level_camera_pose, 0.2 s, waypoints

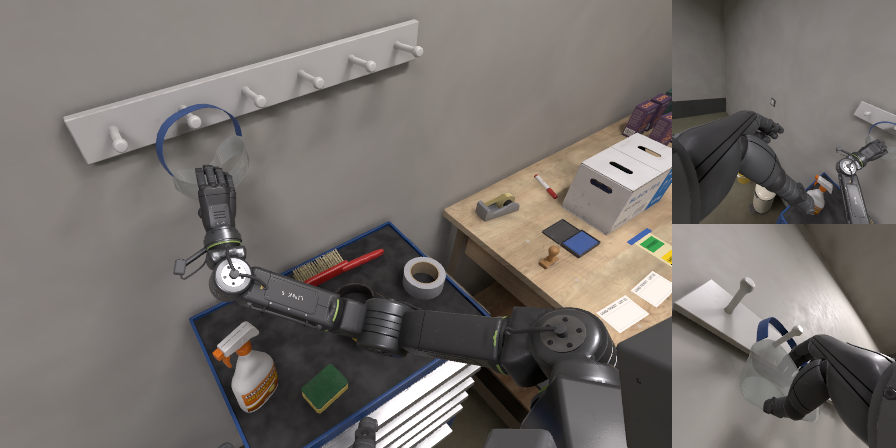R -270 495 623, -42 12 90, 16 -97 20, 38, tips 12 10 104, 17 61 105, 4 60 105, -11 60 102, -24 59 92. L -35 313 100, -18 59 79, 98 2 21, 81, tips 13 10 103, 18 -89 104, 3 -90 105, -11 -90 102, -24 -88 86. Camera 977, -2 70 71, 100 3 0
R433624406458512590516403520038t500500500i500500500m500500500r500500500l500500500 L491578275482559579598502521081t500500500i500500500m500500500r500500500l500500500

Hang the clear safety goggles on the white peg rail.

R433624405458512590516403520024t501539488i500480495m500489496r500495499l499498500
